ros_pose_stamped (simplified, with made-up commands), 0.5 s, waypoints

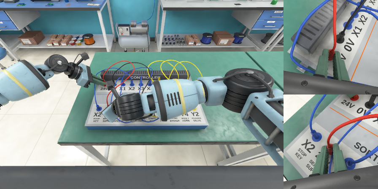R 449 140 916, 45 52 -73, 78 -63 3, 11. L 605 205 915, 25 -64 -72, -93 -36 0, 11. Base. Head 0 51. Camera 159 0 1364, 63 0 -78, 0 -100 0
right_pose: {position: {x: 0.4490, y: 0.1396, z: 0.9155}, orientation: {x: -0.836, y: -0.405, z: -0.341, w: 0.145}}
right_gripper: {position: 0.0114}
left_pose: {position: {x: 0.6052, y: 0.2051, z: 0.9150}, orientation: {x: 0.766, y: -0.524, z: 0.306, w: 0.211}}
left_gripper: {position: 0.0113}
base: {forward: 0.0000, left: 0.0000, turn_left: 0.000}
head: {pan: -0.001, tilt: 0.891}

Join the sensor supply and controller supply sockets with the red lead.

right_pose: {position: {x: 0.4500, y: 0.1398, z: 0.9166}, orientation: {x: -0.839, y: -0.408, z: -0.334, w: 0.136}}
right_gripper: {position: 0.0003}
left_pose: {position: {x: 0.6049, y: 0.2050, z: 0.9161}, orientation: {x: 0.770, y: -0.526, z: 0.293, w: 0.211}}
left_gripper: {position: 0.0004}
base: {forward: -0.0001, left: 0.0004, turn_left: 0.000}
